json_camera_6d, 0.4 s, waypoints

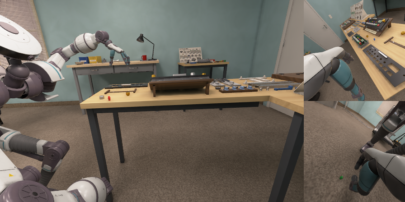R -368 679 747, 0 95 32, -99 4 -12, 11, tips 24 36 133, 26 81 135, 8 54 93. L -270 -302 1124, 5 95 31, -99 2 11, 119, tips 22 14 152, 30 -130 154, 6 -130 154. Base. Camera 969, -5 -95 -31
{"right": {"position": [-0.368, 0.679, 0.747], "rotation": [0.123, 0.315, -0.941, -0.992, 0.039, -0.117], "gripper": 0.011, "thumb": [0.024, 0.036, 0.133], "index": [0.026, 0.081, 0.135], "middle": [0.008, 0.054, 0.093]}, "left": {"position": [-0.270, -0.302, 1.124], "rotation": [-0.094, 0.311, -0.946, -0.994, 0.023, 0.107], "gripper": 0.119, "thumb": [0.022, 0.014, 0.152], "index": [0.030, -0.130, 0.154], "middle": [0.006, -0.130, 0.154]}, "base": [0.000, 0.000, 0.000]}

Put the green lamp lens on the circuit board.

{"right": {"position": [-0.365, 0.734, 0.758], "rotation": [0.123, 0.309, -0.943, -0.992, 0.047, -0.114], "gripper": 0.012, "thumb": [0.024, 0.035, 0.133], "index": [0.026, 0.081, 0.135], "middle": [0.008, 0.054, 0.093]}, "left": {"position": [-0.270, -0.301, 1.125], "rotation": [-0.094, 0.311, -0.946, -0.994, 0.023, 0.107], "gripper": 0.119, "thumb": [0.022, 0.014, 0.152], "index": [0.030, -0.130, 0.154], "middle": [0.006, -0.130, 0.154]}, "base": [0.000, 0.000, 0.000]}
